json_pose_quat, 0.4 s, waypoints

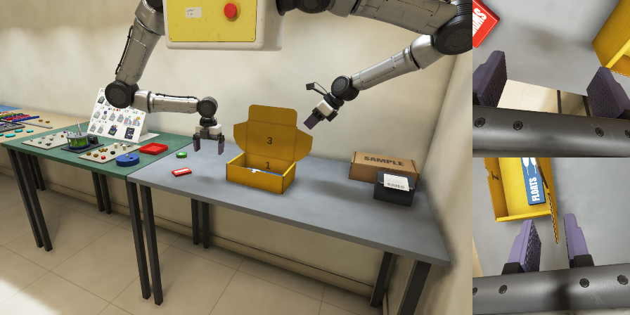R 283 -222 249, 3 61 -79, 100 -5 1, 30. L 140 146 126, 0 0 -100, 13 -99 0, 94. Base. Camera -758 -396 503, 84 39 -37, 43 -90 2
{"right": {"position": [0.283, -0.222, 0.249], "rotation": [0.221, -0.684, -0.654, -0.236], "gripper": 0.030}, "left": {"position": [0.140, 0.146, 0.126], "rotation": [0.000, 0.998, 0.064, 0.001], "gripper": 0.094}, "base": [0.000, 0.000, 0.000]}

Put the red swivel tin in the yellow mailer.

{"left": {"position": [0.118, 0.207, 0.103], "rotation": [0.000, 0.948, 0.318, 0.000]}}
